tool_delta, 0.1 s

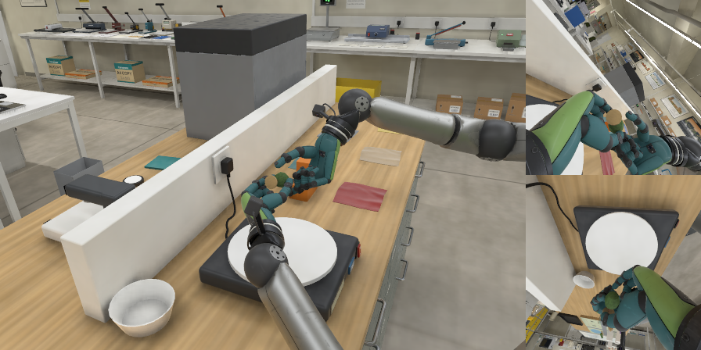R 29 385 734, -87 10 -49, 14 99 -5, 33, tips 15 14 124, 15 80 125, 6 44 74, -10 39 63, -22 40 58. L 21 385 722, 59 -18 79, 79 -8 -61, 17, tips 15 -25 124, 15 -68 125, 6 -45 63, -10 -42 56, -22 -42 51. Camera 1523, -2 46 89, 100 4 0

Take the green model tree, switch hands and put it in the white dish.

R500500500500500500501t500500500i500499500m500500500r500501502l501499502 L500500500500500500485t500491498i501511497m500500500r500500500l500500500
